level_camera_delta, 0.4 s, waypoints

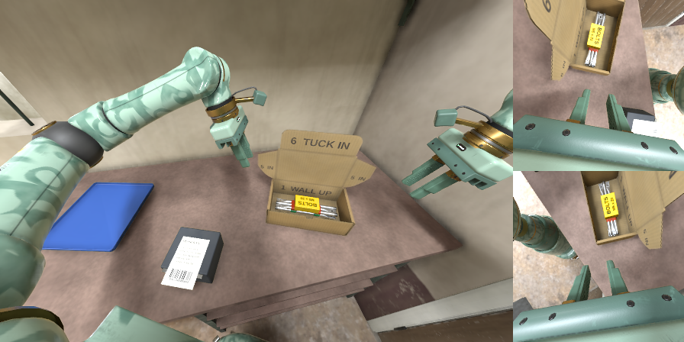R 352 286 254, -34 94 6, 18 1 98, 30. L -26 286 356, 34 94 -7, -19 -1 -98, 30. Base. Head 15 43. Camera 1378, 0 68 73, 100 0 0

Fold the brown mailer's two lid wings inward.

R510514612498503500500 L533527593499500500500 B500500500
